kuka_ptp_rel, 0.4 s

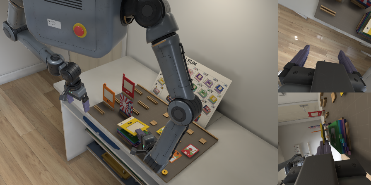R joints -20 37 -72 58 55 52 132, 127 -223 82, 68 71 -17, -8 -16 -98, 3. L joints 24 38 -114 124 12 -82 85, 93 84 165, 17 -3 -99, -22 -98 0, 94. Torso joints 718. Base. Camera -803 -502 1053, 76 24 -60, 36 -93 8

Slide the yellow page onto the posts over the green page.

R: PTP_REL {A1 0.00, A2 -0.83, A3 0.67, A4 -1.38, A5 -0.22, A6 0.82, A7 0.26}
R: GRIP(0.0)
